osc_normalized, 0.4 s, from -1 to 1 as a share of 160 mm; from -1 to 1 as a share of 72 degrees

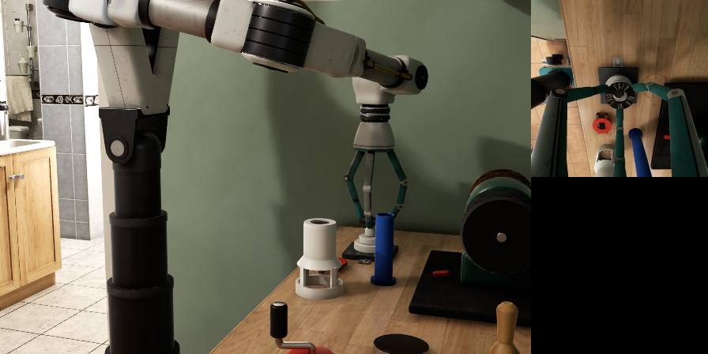R 479 134 74, 0 0 -100, 88 -47 0, 50, tips 0 -30 198, 28 16 199, -27 17 199. Camera 770 -1193 384, -37 92 -16, 93 37 0

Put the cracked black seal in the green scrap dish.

[0.408, 0.351, 0.067, 0.083, -0.142, -0.113, 0.60, 0.000, 0.000, 0.000, 0.000, 0.000, 0.000, 0.000, 0.000, 0.000]
